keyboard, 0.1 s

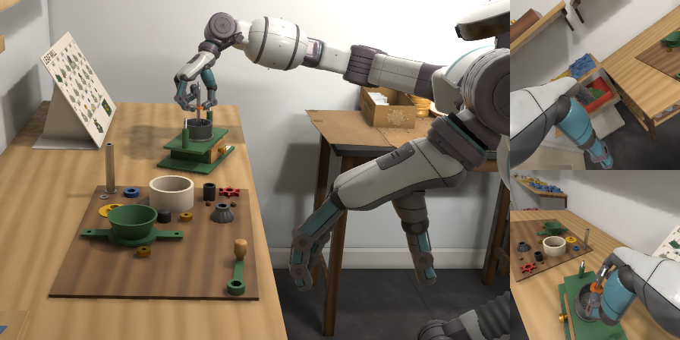R -133 525 1742, 17 95 -26, -83 0 -55, 10, tips 25 36 133, 27 77 135, 9 56 78. L 145 376 652, 0 100 0, 100 0 4, 119, tips 21 13 152, 30 -130 154, 6 -130 154. Base. Camera 665, 2 37 93, 100 -5 0

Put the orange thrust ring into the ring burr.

R> f9 x10
